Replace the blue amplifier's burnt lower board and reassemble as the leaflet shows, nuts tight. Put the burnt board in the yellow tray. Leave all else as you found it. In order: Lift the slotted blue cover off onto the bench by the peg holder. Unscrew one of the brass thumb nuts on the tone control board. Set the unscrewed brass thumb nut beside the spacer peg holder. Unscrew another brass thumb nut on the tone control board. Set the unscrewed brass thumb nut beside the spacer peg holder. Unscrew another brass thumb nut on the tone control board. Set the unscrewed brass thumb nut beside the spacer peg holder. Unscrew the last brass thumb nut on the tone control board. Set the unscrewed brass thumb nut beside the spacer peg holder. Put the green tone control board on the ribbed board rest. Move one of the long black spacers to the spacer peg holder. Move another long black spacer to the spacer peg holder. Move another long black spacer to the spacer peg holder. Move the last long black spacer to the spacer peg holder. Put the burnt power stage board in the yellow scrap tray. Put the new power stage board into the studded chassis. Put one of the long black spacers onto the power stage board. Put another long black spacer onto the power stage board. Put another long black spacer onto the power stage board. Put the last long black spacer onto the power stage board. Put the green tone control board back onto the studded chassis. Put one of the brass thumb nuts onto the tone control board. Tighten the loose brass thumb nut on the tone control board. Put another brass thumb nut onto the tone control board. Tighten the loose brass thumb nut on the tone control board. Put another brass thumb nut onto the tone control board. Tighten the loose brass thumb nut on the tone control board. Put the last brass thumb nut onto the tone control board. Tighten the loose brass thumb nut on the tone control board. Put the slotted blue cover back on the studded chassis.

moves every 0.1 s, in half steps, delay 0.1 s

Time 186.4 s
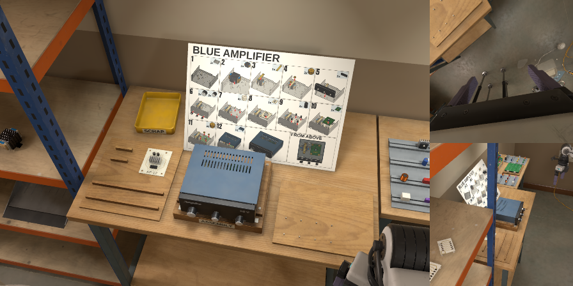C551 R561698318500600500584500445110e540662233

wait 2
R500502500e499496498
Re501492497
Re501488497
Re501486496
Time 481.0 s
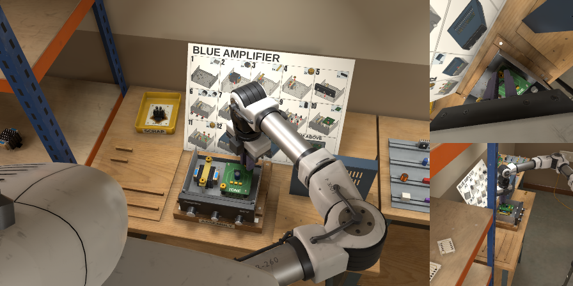C551 R510720414500600500560500420013e548655332

R500500500500618500500
R498500500500618500500
R498500500500620502500
R500500500500620502500
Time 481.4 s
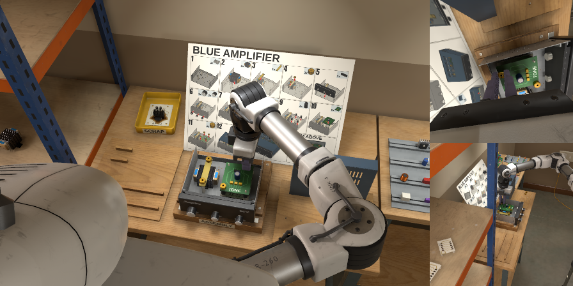C551 R510720414500600500475500403013e548654333

R500500498500620500500
R500500498500620500500
R498500500500618500500
R498500500500618500500
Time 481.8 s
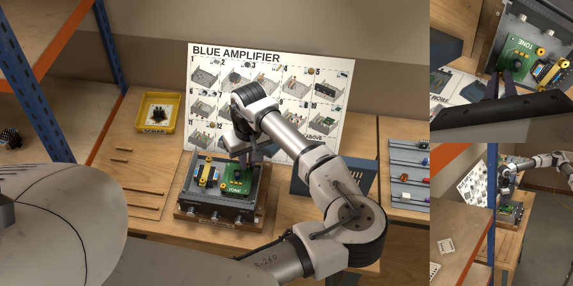C551 R510720414500600500405500470013e548652332

R498500500500620502500e500496498
R498500500500620502500
R498500500500620502500
R498500500500618502500
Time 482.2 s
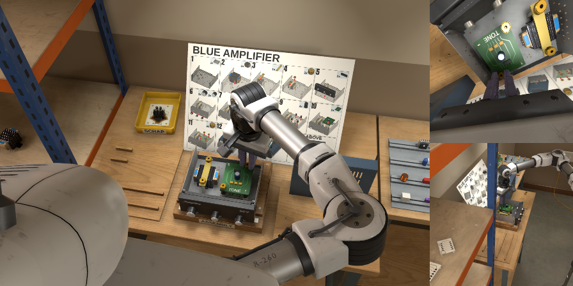C551 R510720414500600500417500556013e547650332

R498500500498618502500
R498500500498620502500
R498500500500620500500e498488500
R498502500500620500500
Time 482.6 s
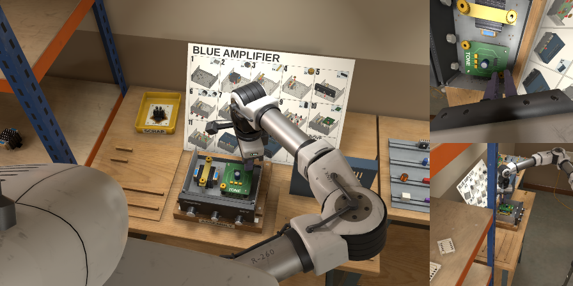C551 R511720414500600500492500600013e546646333

R498502500500612502510
R498502500500576502500
R498502500500538502500
R500500500500514500500
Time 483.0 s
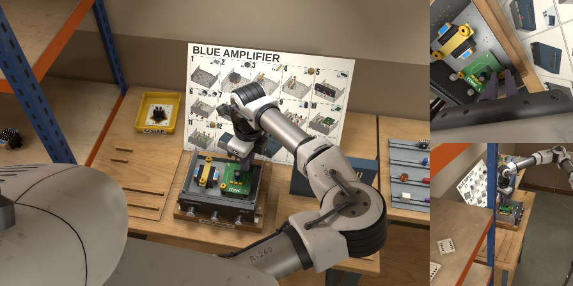C551 R510720414500600500557500582022e546644333

hold
hold
R500500500
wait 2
R500500500500450500500
